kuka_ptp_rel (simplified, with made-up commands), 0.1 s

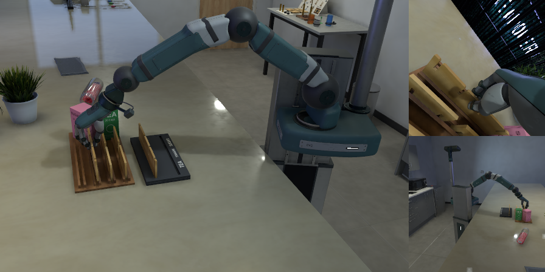R joints 80 48 75 19 -14, 192 -699 1079, -14 -6 -99, 36 -93 0, 2, tips 15 38 125, 24 54 126, 7 55 126. Torso joints 763. Base. Camera 1255 -344 1712, -88 -1 -48, -4 100 5

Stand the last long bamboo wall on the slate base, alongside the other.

PTP_REL {A1 -0.15, A2 -2.75, A3 1.39, A4 1.33, A5 -0.07}
GRIP(0.2)
